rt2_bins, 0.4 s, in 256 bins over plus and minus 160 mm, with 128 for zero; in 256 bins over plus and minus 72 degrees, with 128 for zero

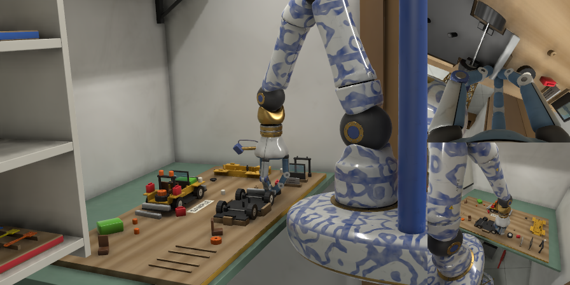R 340 -120 49, 3 0 -100, -3 -100 0, 6, tips 0 -20 146, 5 3 146, -7 4 146. Base. Camera -203 1212 471, 46 -86 -20, -89 -46 -6

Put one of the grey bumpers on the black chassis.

0 128 128 126 128 128 128 236 128 117 132 140 136 135 115 135 135 128 128 128
